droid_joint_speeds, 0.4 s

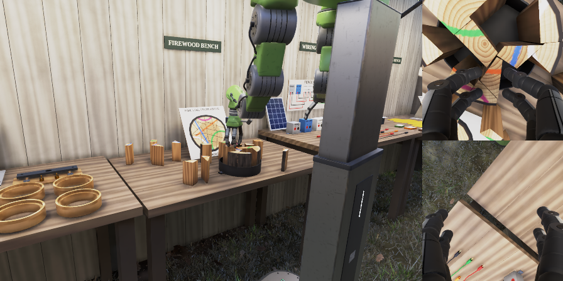R joints 62 -14 77 51 119 149 21, 276 -569 252, 0 0 -100, 81 58 0, 126, tips 18 -74 147, 18 74 147, -18 74 147, -18 -74 147. L joints -35 14 28 58 136 126 101, 478 -85 134, -1 0 -100, -35 94 1, 30, tips 18 23 146, 18 -23 146, -18 -23 146, -18 24 147. Torso joints 802. Base. Camera -432 888 484, 72 -65 -25, -66 -75 2

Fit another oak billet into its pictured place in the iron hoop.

[0.00, -0.01, 0.00, 0.00, 0.00, 0.00, 0.00, 0.00, 0.000, 0.000, 0.000, 0.000, 0.000, 0.000, 0.000, 0.000, 0.000, 0.000, 0.000, 0.000, 0.07, -0.21, 0.33, 0.10, -0.25, 0.37, -0.52, 0.64, 0.000, 0.020, 0.000, 0.000, -0.020, 0.000, 0.000, -0.021, 0.000, 0.000, 0.020, 0.000, 0.000, 0.000, 0.000, 0.000]
